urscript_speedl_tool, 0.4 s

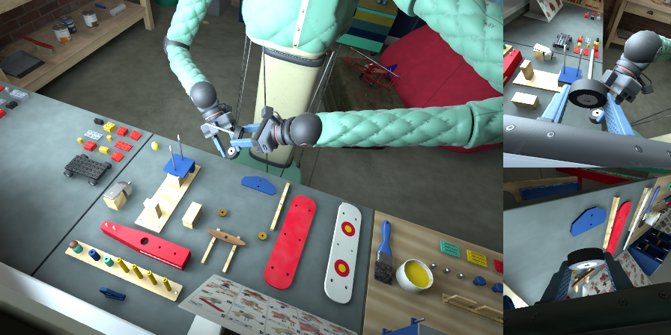R -8 737 651, 49 66 -57, 80 -60 -2, 50. L 15 597 585, -81 49 31, 36 0 93, 50. Base. Camera 854, 7 78 62, 100 -9 0

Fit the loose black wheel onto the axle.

speedl(in_tool([0.011, -0.104, -0.114, -0.02, -0.01, 0.71]), a=5) # right
rq_move(162) # right
speedl(in_tool([-0.207, -0.025, 0.135, 0.00, 0.00, 0.00]), a=5) # left
rq_move(162) # left
set_base([0.000, 0.000, 0.000])
